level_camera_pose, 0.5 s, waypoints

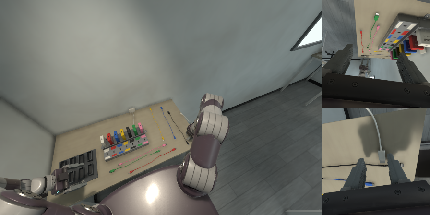R 228 876 468, -10 98 16, 43 18 -88, 46. L -426 721 152, 55 73 40, -46 -13 88, 94. Base. Camera 915, 0 75 66, 100 0 0
R557719367490598516543518412046 L394680288555573540454487588094 B500500500

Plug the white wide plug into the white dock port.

R557718368447581526579558480046
